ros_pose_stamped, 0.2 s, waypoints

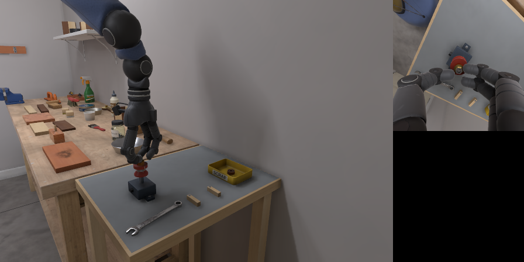R 536 -543 112, 0 1 -100, 100 -7 -1, 14, tips 0 -19 159, 15 18 161, -15 16 159. Base. Camera -61 -886 405, 92 27 -29, 29 -96 1
pose: {position: {x: 0.5360, y: -0.5431, z: 0.1115}, orientation: {x: -0.733, y: -0.680, z: -0.002, w: 0.005}}
gripper: {position: 0.0135}
thumb: {thumb_x: 0.0000, thumb_y: -0.0188, thumb_z: 0.1585}
index: {index_x: 0.0152, index_y: 0.0180, index_z: 0.1606}
middle: {middle_x: -0.0152, middle_y: 0.0163, middle_z: 0.1595}
base: {forward: 0.0000, left: 0.0000, turn_left: 0.000}

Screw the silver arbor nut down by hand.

pose: {position: {x: 0.5380, y: -0.5436, z: 0.1120}, orientation: {x: -0.634, y: -0.773, z: -0.001, w: 0.006}}
gripper: {position: 0.0138}
thumb: {thumb_x: 0.0000, thumb_y: -0.0195, thumb_z: 0.1585}
index: {index_x: 0.0152, index_y: 0.0180, index_z: 0.1604}
middle: {middle_x: -0.0152, middle_y: 0.0169, middle_z: 0.1597}
